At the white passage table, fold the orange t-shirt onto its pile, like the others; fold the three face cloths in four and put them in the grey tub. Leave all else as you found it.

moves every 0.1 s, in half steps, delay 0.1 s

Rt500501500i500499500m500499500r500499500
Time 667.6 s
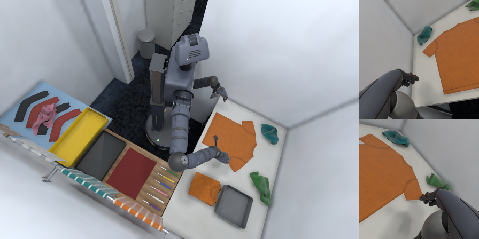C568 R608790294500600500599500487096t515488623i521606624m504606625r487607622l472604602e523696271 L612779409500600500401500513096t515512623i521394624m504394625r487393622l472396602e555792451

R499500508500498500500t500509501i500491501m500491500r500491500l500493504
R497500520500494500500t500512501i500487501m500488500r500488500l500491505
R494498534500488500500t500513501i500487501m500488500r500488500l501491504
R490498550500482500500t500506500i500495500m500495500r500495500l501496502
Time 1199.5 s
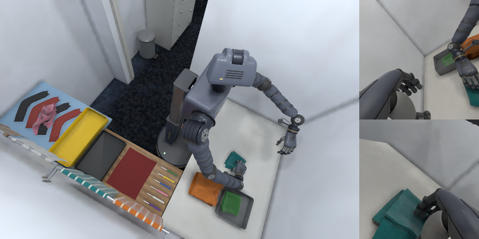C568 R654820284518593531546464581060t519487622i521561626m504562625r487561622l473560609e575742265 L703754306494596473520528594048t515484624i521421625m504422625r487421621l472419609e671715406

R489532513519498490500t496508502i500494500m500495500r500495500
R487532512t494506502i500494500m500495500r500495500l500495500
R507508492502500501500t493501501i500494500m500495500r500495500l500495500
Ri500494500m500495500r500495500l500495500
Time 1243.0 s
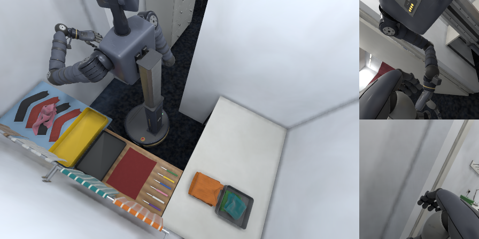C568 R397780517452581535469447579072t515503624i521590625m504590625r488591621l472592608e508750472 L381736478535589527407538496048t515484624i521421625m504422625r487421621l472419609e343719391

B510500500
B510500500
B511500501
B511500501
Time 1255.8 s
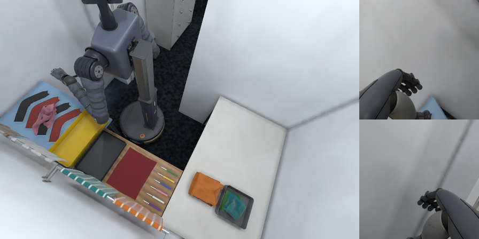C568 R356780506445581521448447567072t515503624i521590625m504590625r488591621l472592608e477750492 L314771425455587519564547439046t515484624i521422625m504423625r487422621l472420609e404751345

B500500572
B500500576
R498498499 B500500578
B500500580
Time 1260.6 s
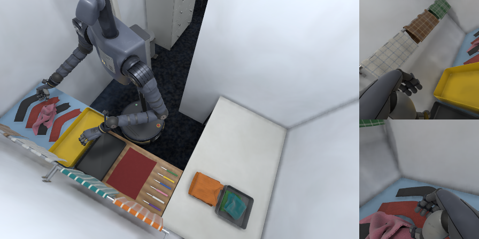C568 R269806397487567427401499517028t515525624i521568625m504568625r488569621l473571609e354746480 L385770312463587468583547530046t515484624i521422625m504423625r487422621l472420609e499752358

hold
hold
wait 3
R502500501
hold
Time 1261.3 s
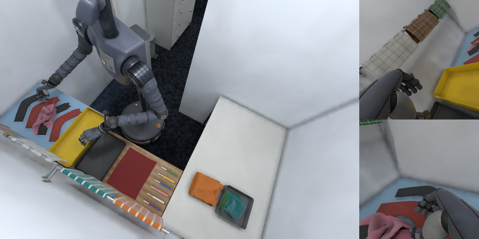C568 R268807396487567427402500518028t515525624i521568625m504568625r488569621l473571609e353746478 L385770313463587468583547530046t515484624i521422625m504423625r487422621l472420609e499752358

hold
hold
R501504498
R500508496
R501510492
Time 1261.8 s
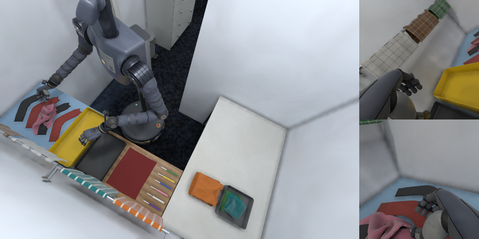C568 R269808396487567427402500518028t515525624i521568625m504568625r488569621l473571609e353746478 L385770313463587468583547530046t515484624i521422625m504423625r487422621l472420609e499752358

R499512491
R498512489
R499516487
R499516487
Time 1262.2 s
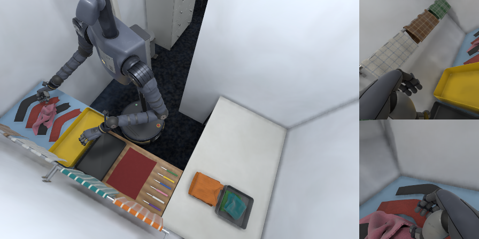C568 R268811394487567427402500518028t515525624i521568625m504568625r488569621l473571609e354748475 L385770313463587468583547530046t515484624i521422625m504423625r487422621l472420609e499752358

R497514486
R497514484
R497514484
R495514483
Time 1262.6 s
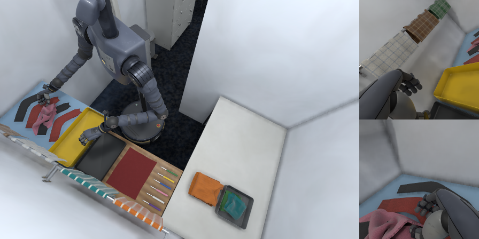C568 R268814390487567427402500518028t515525624i521568625m504568625r488569621l473571609e354749469 L385770313463587468583547530046t515484624i521422625m504423625r487422621l472420609e499752358

R495512483
R495508483
R497506486
R498504489
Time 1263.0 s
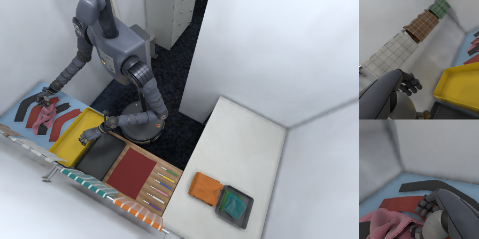C568 R267816387487566427402500518028t515525624i521568625m504568625r488569621l473571609e353750464 L385770313463587468583547530046t515484624i521422625m504423625r487422621l472420609e499752358

R496502492
hold
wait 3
R499500497t500503500i500496500m500495500r500496500l500495500
R500500496
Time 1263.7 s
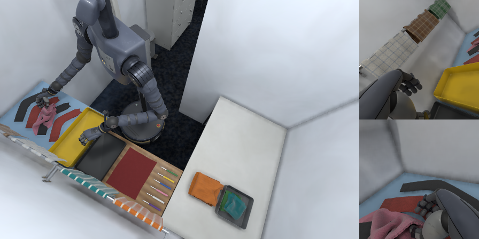C568 R266817385487567427402500518028t515525624i521568625m504568625r488569621l473571609e352750461 L385770313463587468583547530046t515484624i521422625m504423625r487422621l472420609e499752358

R500500494t500503501i500496500m500495500r500496500l500495500
R500502496t500503501i500496500m500495500r500496500l500495500
R501500496t500503500i500496500m500495500r500496500l500495500
R505500498t500505500i500495500m500495500r500496500l500495500
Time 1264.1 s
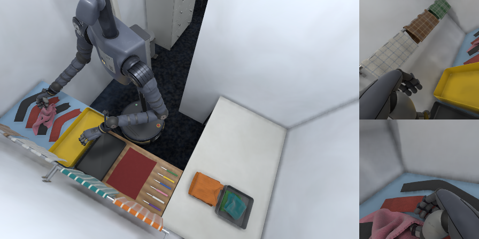C568 R266817384487567427402500518019t515529625i521563625m504562625r488564621l473565609e352750460 L385770312463587468583547530046t515484624i521422625m504423625r487422621l472420609e499752358

Rt500505500i500495500m500495500r500496500l500495500
R504500500t500505500i500495500m500495500r500496500l500495500
R507500498t500505500i500495500m500495500r500496500l500495500
R507500498t499505500i500495500m500495500r500495500l500495500
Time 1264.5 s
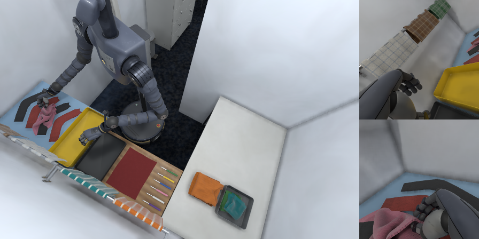C568 R267817384487567427402500518007t516534625i521557625m504555625r488558621l473558609e353750460 L385770313463587468583547530046t515484624i521422625m504423625r487422621l472420609e499752358

Rt499505500i500495500m500495500r500495500l500495500
Rt500506500i500494500m500494500r500495500l500494500
Rt500508499i500493498r500495500
Rt500507499i499496499m500497499r500494500
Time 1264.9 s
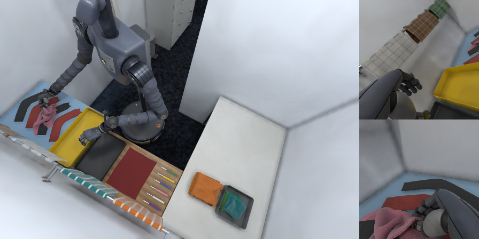C568 R268817384487567427402500518000t515537626i521553626m504551626r488553622l472552610e354751460 L385770313463587468583547530046t515484624i521422625m504423625r487422621l472420609e499752358

Rt502525491i498487495m501492496
Rt505541479i497479490m501488493
Rt508551468i497471485m502484490
hold
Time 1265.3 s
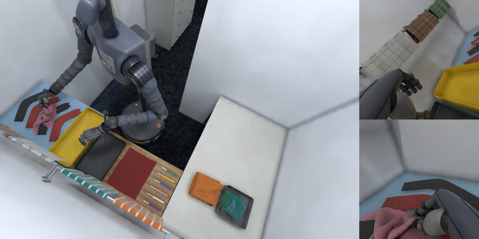C568 R268817384487567427402500518000t514538626i521552626m505550627r488547622l473549609e354751460 L385770313463587468583547530046t515484624i521422625m504423625r487422621l472420609e499752358

Ri496472485
Rt508547470
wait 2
R500496500
R502490501
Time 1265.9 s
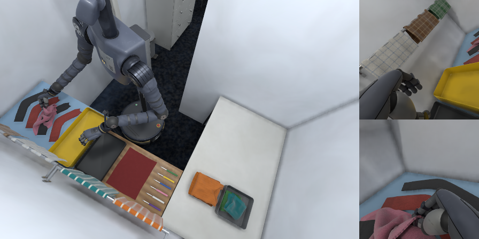C568 R268817384487567427402500518000t513541625i522551626m503550626r488547622l473549609e354751460 L385770313463587468583547530046t515484624i521422625m504423625r487422621l472420609e499752358

R502484501e491492518
R501478498e488492521
R499474497504500500500e489492519
R501472496507500498500e489492519
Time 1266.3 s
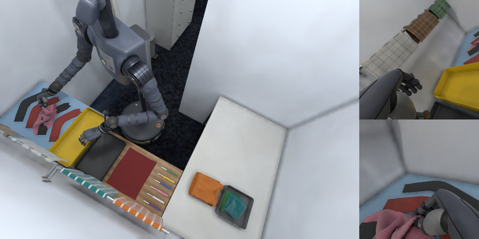C568 R268813384486567427402500518000t513541625i522551626m503550626r488547622l473549609e352750464 L385770312463587468583547530046t515484624i521422625m504423625r487422621l472420609e499752358

R503470492508500496500e485490518
R503472491510500497500
R501472492509498499500
R501476492507498498500
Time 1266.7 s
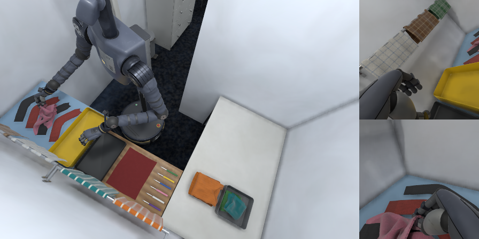C568 R268807383487571431402500518000t513541625i522551626m503550626r488547622l473549609e350748467 L385770313463587468583547530046t515484624i521422625m504423625r487422621l472420609e499752358

R500484494504500500500
R501490496503500499500
R501494496
hold
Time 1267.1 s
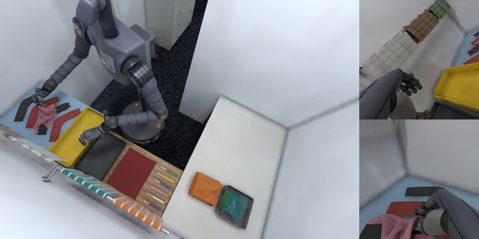C568 R269804381489574434402500517000t513541625i522551626m503550626r488547622l473549609e348746468 L385770313463587468583547530046t515484624i521422625m504423625r487422621l472420609e499752358

hold
hold
R501492498502500501500
R501486496503500503500
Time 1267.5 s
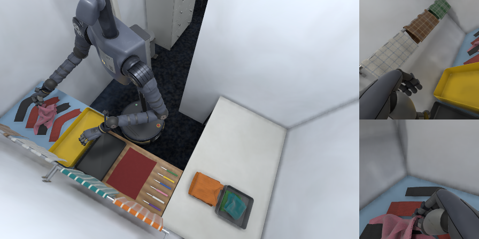C568 R269803381489574434402500517000t513541625i522551626m503550626r488547622l473549609e347746468 L385770313463587468583547530046t515484624i521422625m504423625r487422621l472420609e499752358

R502478494503498503500
R503470491503496503500
R504464489505496504500
R504460489506498502500
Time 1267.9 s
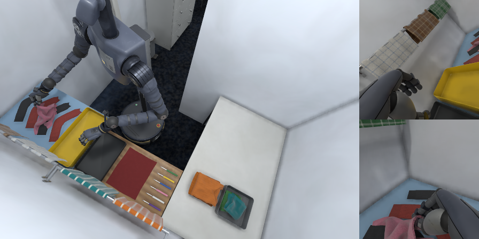C568 R269798379488576436401497516000t513541625i522551626m503550626r488547622l473549609e347746469 L385770312463587468583547530046t515484624i521422625m504423625r487422621l472420609e499752358

R505458487505498504500
R505458487505496504500e483486506
R505458487505496504500
R504458489505496504500
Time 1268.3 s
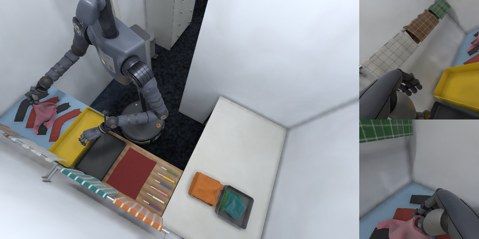C568 R270789377487578439401494513000t513541625i522551626m503550626r488547622l473549609e344744471 L385770312463587468583547530046t515484624i521422625m504423625r487422621l472420609e499752358

R506460489507496505500
R504458489507496505500
R505456487505496504500
R506456489505496504500
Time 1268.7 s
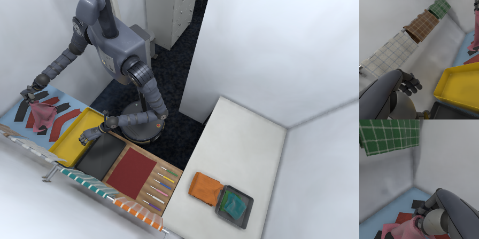C568 R271780374486580442401490510000t513541625i522551626m503550626r488547622l473549609e342741471 L385770313463587468583547530046t515484624i521422625m504423625r487422621l472420609e499752358

R505458491507496505500
R505458491505496504500e483486500
R506458489505496504500e481486499
R506458489505496504500e484490496
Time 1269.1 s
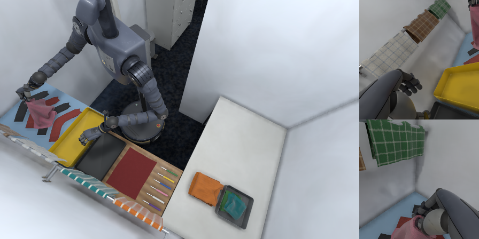C568 R272770372485582445401486507000t513541625i522551626m503550626r488547622l473549609e338739471 L385770313463587468583547530046t515484624i521422625m504423625r487422621l472420609e499752358

R505462491505496504500e487492495
R503466491503498503500e489492496
R505476493501498503500
R501484496501498503500
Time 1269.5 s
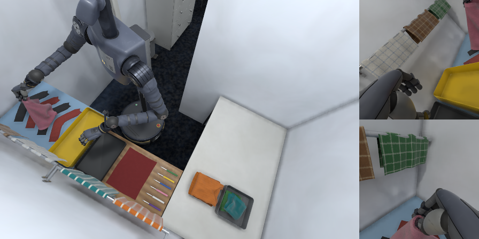C568 R273762370484583447401483504000t513541625i522551626m503550626r488547622l473549609e335737470 L385770313463587468583547530046t515484624i521422625m504423625r487422621l472420609e499752358

R501490498
hold
hold
hold
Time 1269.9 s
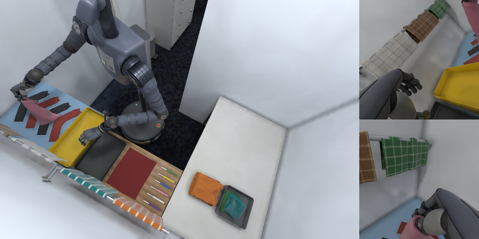C568 R274761370483583447402483503000t513541625i522551626m503550626r488547622l473549609e335737470 L385770313463587468583547530046t515484624i521422625m504423625r487422621l472420609e499752358

hold
hold
hold
hold
